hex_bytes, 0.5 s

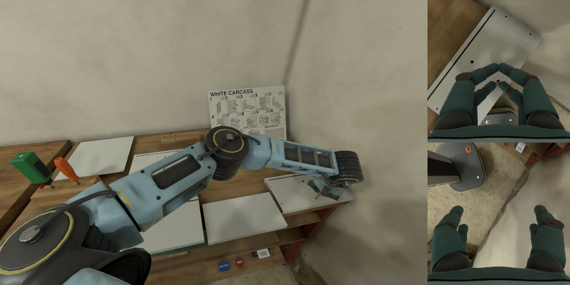R 356 365 13, 0 100 0, 77 0 63, 112, tips 19 -66 131, 19 66 131, -19 66 131, -19 -66 131. L 392 484 358, 34 87 37, 73 1 -68, 0, tips 19 6 130, 19 -7 130, -19 -12 131, -19 8 131. Base. Head 37 38. Camera 556, 0 61 79, 100 0 0

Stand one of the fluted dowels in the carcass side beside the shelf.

8008008008008008000008008008008008008008008008008008008007CD82E88696F79A8C1FFF800800800800800800800800800800800800800800800800800
